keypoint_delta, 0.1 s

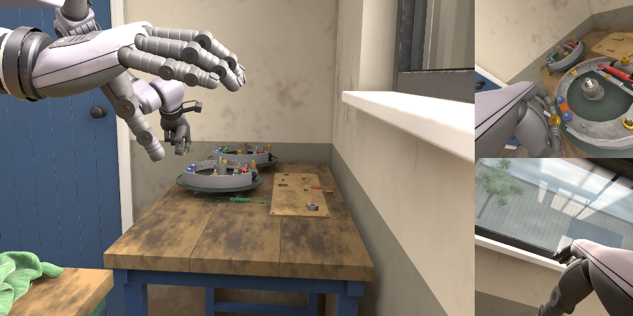R -45 36 427, 72 67 18, 69 -68 -25, 96, tips 15 -12 123, 26 105 124, 5 106 125, -16 106 122, -40 102 103. L -161 231 1248, 0 100 0, -7 0 -100, 7, tips 15 -31 108, 22 -59 110, 5 -45 62, -12 -43 55, -28 -40 51. Base. Camera 346, 0 19 98, 100 0 0

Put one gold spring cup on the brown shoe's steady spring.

R500500500i500500500 L500500500500500506500500493t501494498i499507497m500500501r500500500l500500500 B501501500
